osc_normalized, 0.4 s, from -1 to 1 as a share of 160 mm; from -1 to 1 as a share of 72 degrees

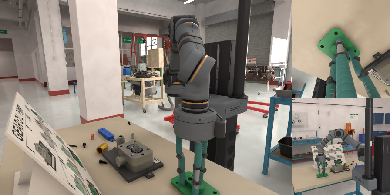R 484 340 827, 0 0 -100, 100 -10 0, 39. Base. Camera 815 610 1139, -56 -80 -19, -81 58 -3

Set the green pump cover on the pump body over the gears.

[0.042, -0.113, 0.210, 0.074, -0.061, -0.233, 0.54, 0.000, 0.000, 0.000]
